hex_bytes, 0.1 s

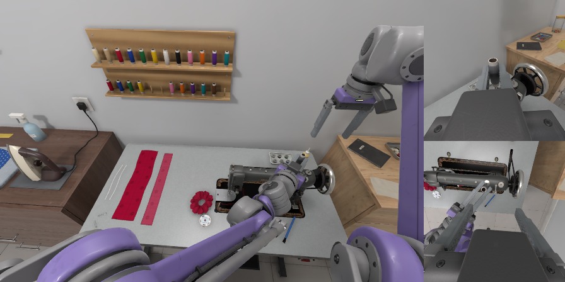R 349 362 381, 0 100 0, 100 0 -7, 80. L 319 505 398, 64 24 73, 75 0 -66, 17. Camera 795, 0 72 70, 100 0 0

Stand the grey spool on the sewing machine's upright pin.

8008008008008008000007F2801803800800800FFF
